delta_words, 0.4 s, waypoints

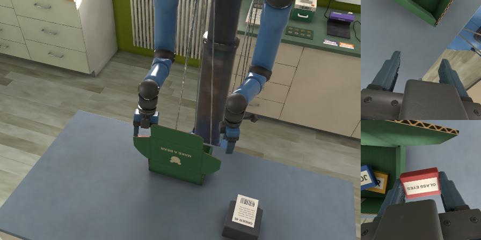R -107 1014 897, -9 96 -25, -100 -8 6, 59. L 233 1021 888, 0 100 0, -4 0 100, 67. Base. Camera 1133, 3 71 71, 100 -4 0

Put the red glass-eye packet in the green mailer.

R right 150 down 6 near 36 tipaway 15 tipright 5 close 6 L right 0 B500500500
